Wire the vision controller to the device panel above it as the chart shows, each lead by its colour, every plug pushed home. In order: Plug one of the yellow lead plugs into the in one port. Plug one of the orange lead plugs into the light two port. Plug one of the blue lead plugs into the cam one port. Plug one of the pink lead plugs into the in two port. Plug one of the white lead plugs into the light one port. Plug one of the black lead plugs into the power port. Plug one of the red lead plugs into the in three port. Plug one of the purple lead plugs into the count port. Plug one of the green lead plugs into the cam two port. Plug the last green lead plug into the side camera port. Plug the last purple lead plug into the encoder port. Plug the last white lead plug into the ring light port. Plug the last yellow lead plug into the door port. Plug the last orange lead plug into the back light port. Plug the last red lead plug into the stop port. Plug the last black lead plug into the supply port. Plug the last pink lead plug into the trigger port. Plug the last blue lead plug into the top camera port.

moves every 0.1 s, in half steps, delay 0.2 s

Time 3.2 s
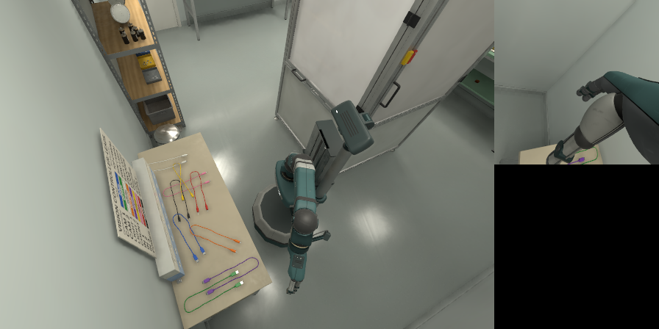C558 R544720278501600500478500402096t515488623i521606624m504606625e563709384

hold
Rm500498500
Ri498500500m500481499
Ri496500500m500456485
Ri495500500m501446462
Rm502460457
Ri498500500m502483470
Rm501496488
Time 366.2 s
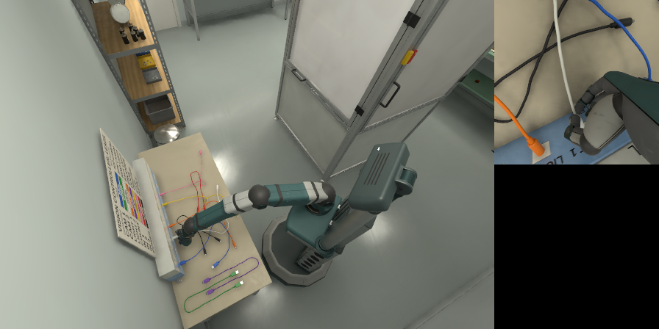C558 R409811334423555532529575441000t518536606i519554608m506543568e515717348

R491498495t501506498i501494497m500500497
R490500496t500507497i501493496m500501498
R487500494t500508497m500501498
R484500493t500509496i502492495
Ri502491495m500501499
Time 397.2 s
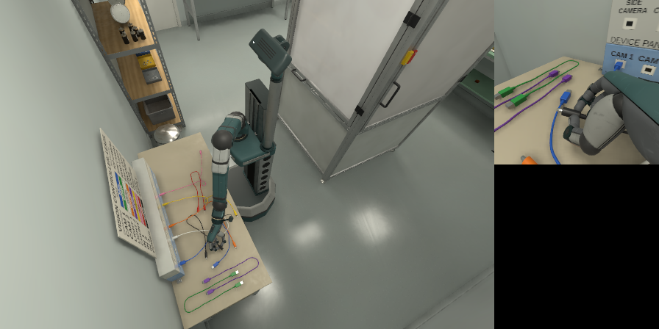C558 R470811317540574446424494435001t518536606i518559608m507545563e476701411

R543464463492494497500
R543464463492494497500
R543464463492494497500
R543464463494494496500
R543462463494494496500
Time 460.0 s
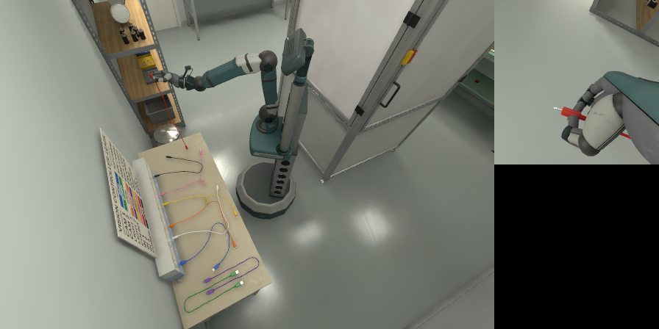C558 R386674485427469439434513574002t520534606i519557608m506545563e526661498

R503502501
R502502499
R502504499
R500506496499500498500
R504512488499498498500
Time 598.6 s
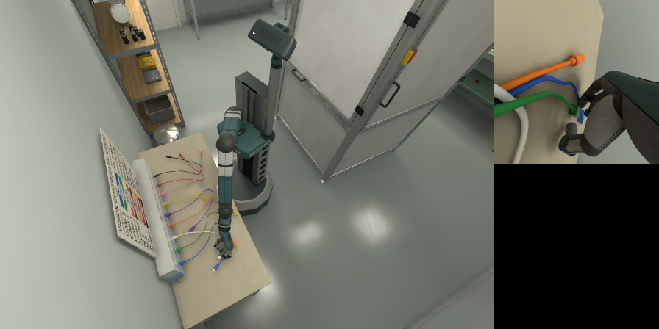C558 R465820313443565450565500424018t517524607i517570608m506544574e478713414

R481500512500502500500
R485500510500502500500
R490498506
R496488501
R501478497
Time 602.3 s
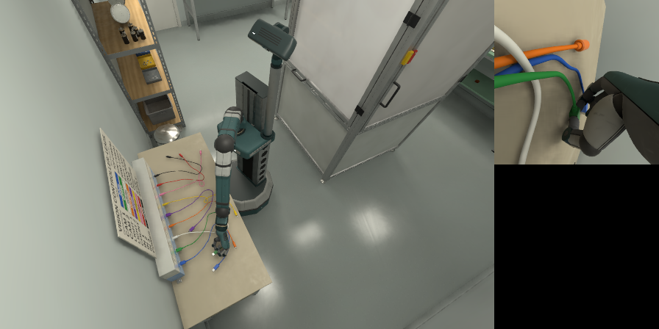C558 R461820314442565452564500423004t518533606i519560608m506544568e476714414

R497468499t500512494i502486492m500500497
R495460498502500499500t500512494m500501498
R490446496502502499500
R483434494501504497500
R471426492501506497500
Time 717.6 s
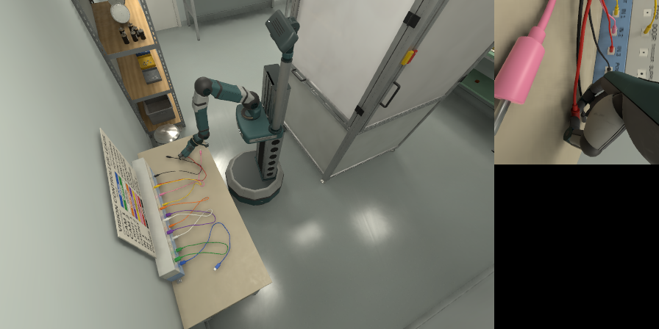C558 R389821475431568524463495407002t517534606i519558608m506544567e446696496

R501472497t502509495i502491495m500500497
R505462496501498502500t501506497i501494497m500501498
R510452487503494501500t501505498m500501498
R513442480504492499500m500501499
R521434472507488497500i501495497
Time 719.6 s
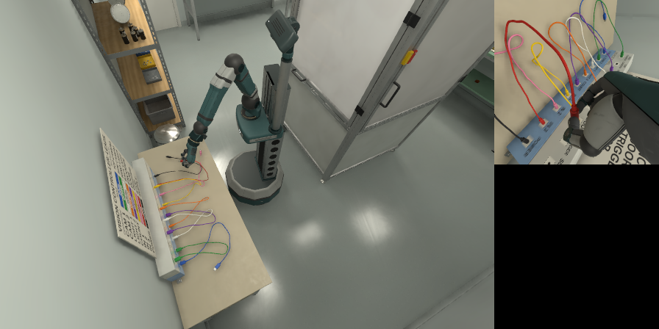C558 R411767421423564500526532409002t517534607i519557608m506545563e486668500

R496514409512480504500
R486526411512482502500
R476534419510486503500
R467538427507490501500
R460540436505494502500
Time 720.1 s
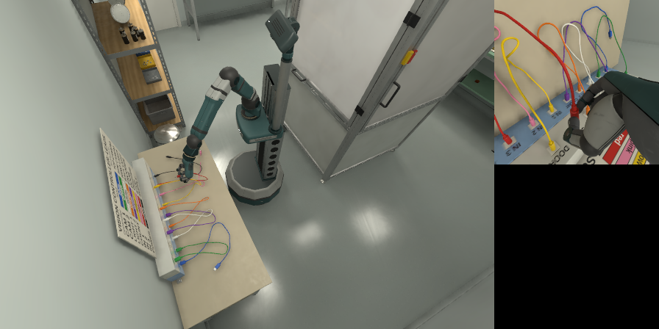C558 R408771398422563494541543419002t517534607i519557608m506545563e479678484

R454542445503496503500
R451540459503498501500
R453536469503500501500
R459526478
R467518483
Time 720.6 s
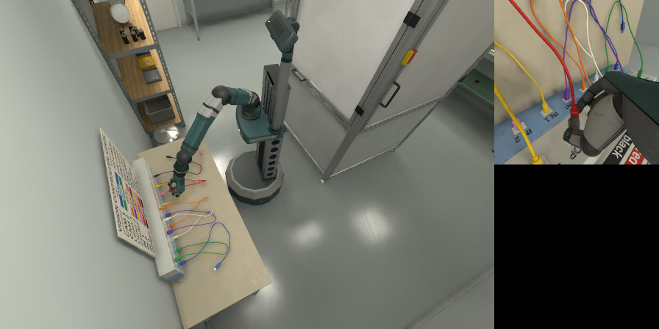C558 R396782384422562495543547423002t517534607i519557608m506545563e469694471

R476512488t501509495i502491495
R484508493500500500500t500508496i501492496
R492502497t500507496i501493496
R497500499t500505497i501495497
hold
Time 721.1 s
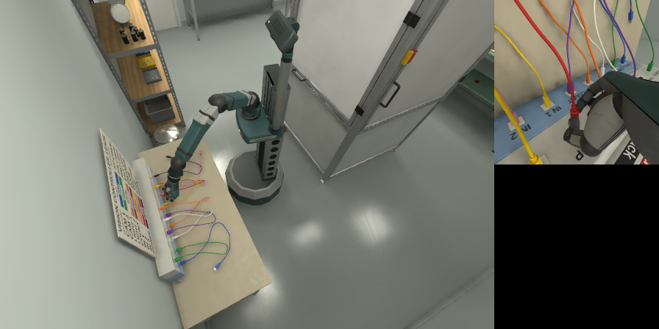C558 R390785381422562495542548423002t517534607i518557608m506545563e465700468

hold
R490498496500502500500t501507496i501492496
R481496490501502497500t501509495i501490495
R484500493t501510495
R495500498502500499500
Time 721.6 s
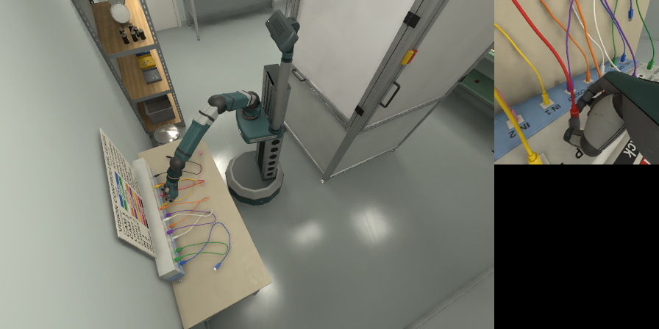C558 R388785380422562496542548423002t517534607i518557608m506545563e464703468

Ri502490494
hold
hold
R495498498496504500500
R490498496494506500500
R487500494496504500500
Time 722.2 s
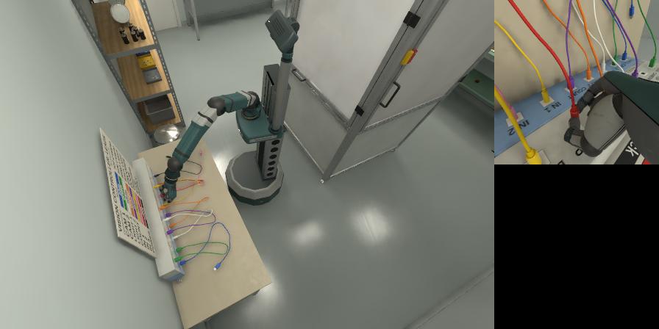C558 R387785380422563497542548423002t516534607i518557608m506545563e464704467

R487500494
hold
hold
Rt502512493i503488493
Rt502514492i503486491
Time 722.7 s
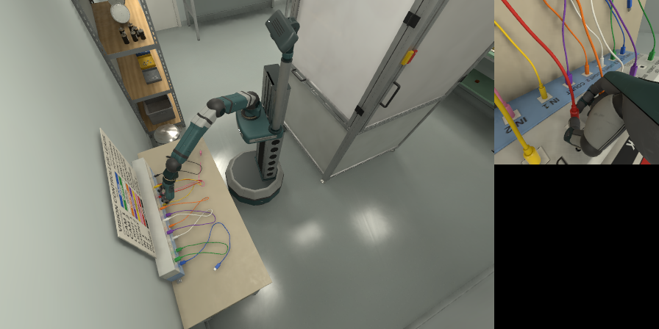C558 R385785379422563497540546420002t516534607i518557608m506545563e463706467

Rt502516491i503484490
Rt503518489i504483488
Rt502518490i503483489
Rt502513493i502487492m500501499
Rt501512493i502488493
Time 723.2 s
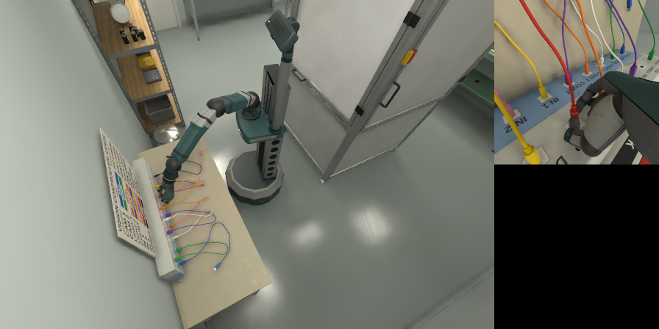C558 R385785379422563497540546420002t516534607i519557608m506545563e463705467

Rt502514492i503486491
Rt502517490i503484489
R495500498500500500500t503519489i504482488
R490500497t503521487i504481486m500499501
R488502496i504480486
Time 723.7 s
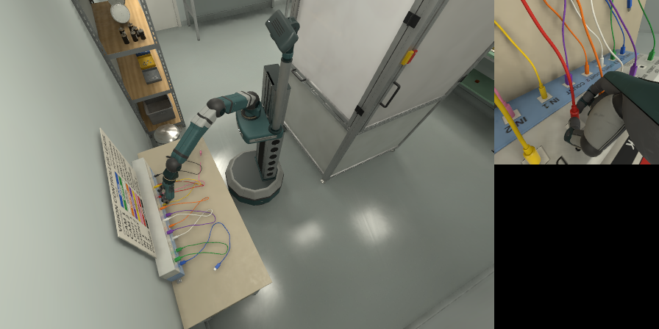C558 R385785379422563497540546420003t516534607i518557608m506546562e463706467

R485502495
R483502496
R481502495500500500500
R483502494
hold
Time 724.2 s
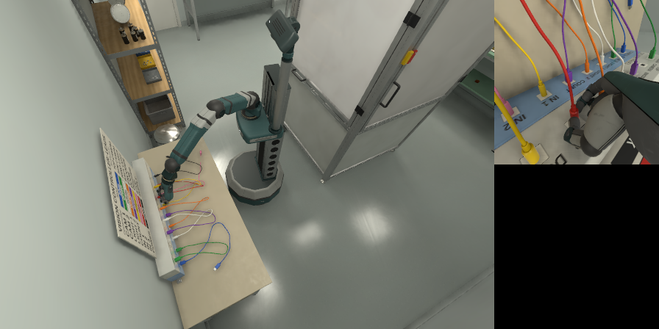C558 R383785378422562498539546421002t517534607i519557608m506545563e461708466

R487502499
hold
hold
R487504499500502500500
R484504498
hold
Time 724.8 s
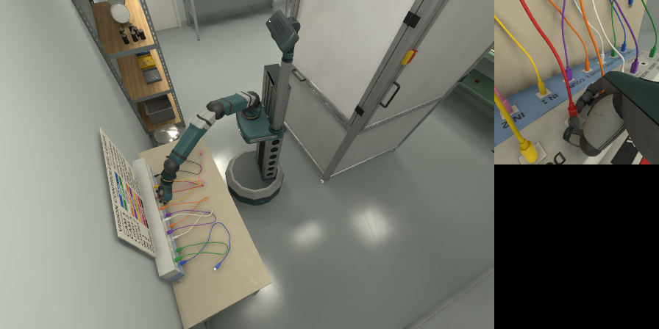C558 R382785377422562498539546421002t518534606i519557608m506545563e461709466

hold
R496502501500500500500
R501500504
R503500503
hold
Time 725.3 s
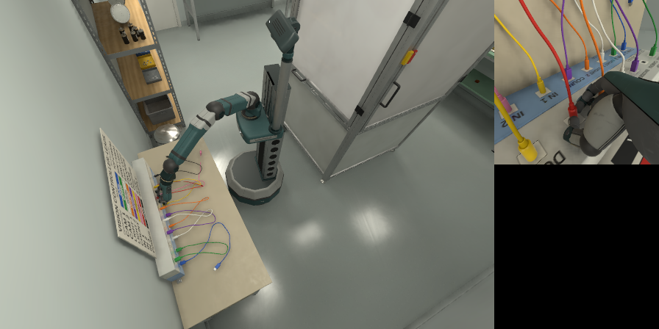C558 R382785377422562498539546420002t517534607i519557608m506545563e461709466

R501500504500500500500
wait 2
Rt501516490i503484489
Rt501506497i501494497
R503496503t500499500i500501500
R507490501t500497500i500503500
R515478500t500494500i499505500
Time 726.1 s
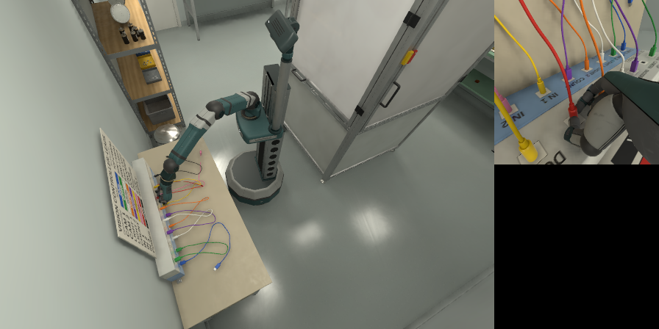C558 R382785377422562498539546420002t517535607i519557609m506545563e461708466

R522470500500498500500t500490500i499513499m500499505
R522472500500498500500i499510499m500498507
R516476498500498500500i499506499m500499507
R508486499t500499500m500500506
hold
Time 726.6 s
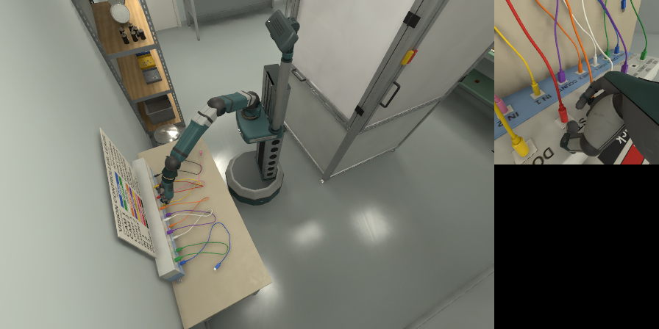C558 R386779377422562496540546421017t517525607i518569608m506543569e464703467

Rm500500503
hold
R501500504
R512496519
R524492538498502501500
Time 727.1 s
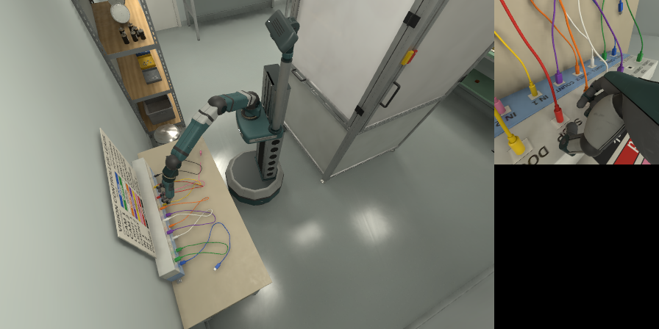C558 R387777377422562496541546421017t517524607i517570608m506543574e465702468

R527490562496506500500
R523494584494510500500
R510504600489516500500
R495514612485524500500
R482522617483528500500
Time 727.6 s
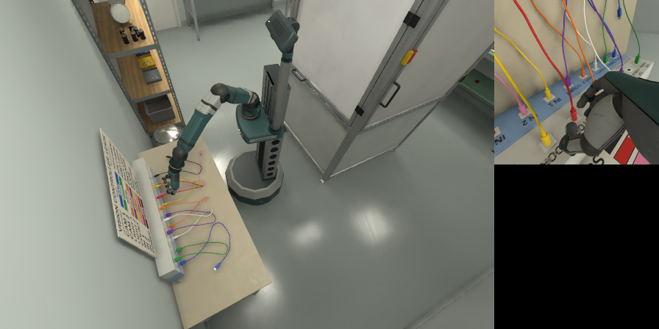C558 R392776395421562498534541416017t517524607i517570608m506543574e470686479

R474524618481530501500
R472524619481530501500
R473524621479532502500
R473524621479532502500
R472524619480532504500
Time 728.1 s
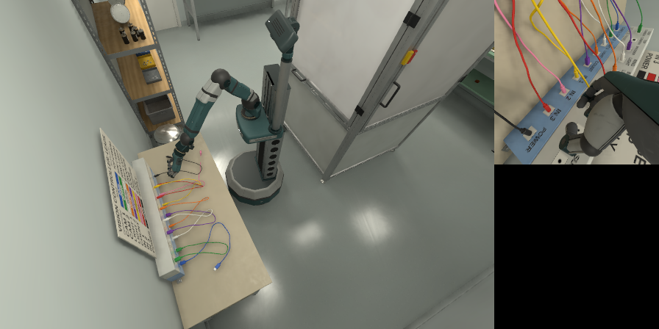C558 R387783427422562508509524403017t517524607i517570608m506543574e470678491

R468530614483530505500
R466538608484530504500
R461554597486528503500
R456568584489524504500
R450578569491520504500
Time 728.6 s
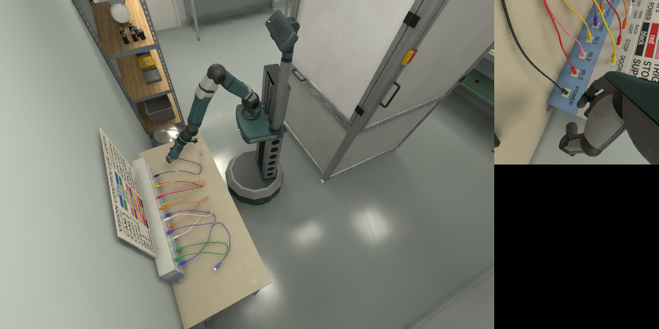C558 R379792455424562519481507402017t517524607i517570608m506543574e462680498

R452578558493518503500
R462564545494514502500
R472548533497510503500
R485526517
R494508507
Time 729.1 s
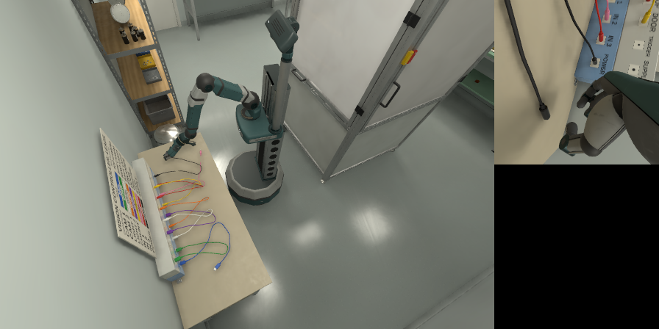C558 R369810469426562526467500406017t517524607i517570608m506543574e447694498

R501500502500500500500
hold
Rt501504500i501496500
R497510499496502501500t501505498i501495498m500500499
R497520499493504503500t500503500i500497500m500501500
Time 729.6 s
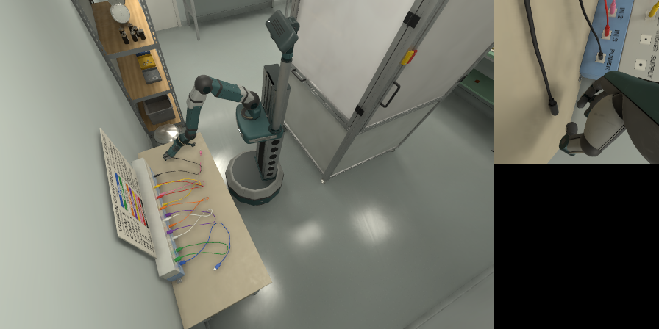C558 R368811470426561526467500406016t517525607i517569608m506543574e446695498

R497528499493504503500t500504498i500496498m500500499
R499528498494502502500t500500501i500500501m500500501
R500526500t500502499i500496499m500500499
R500522500t500498501i500501501m500500501
R500518500
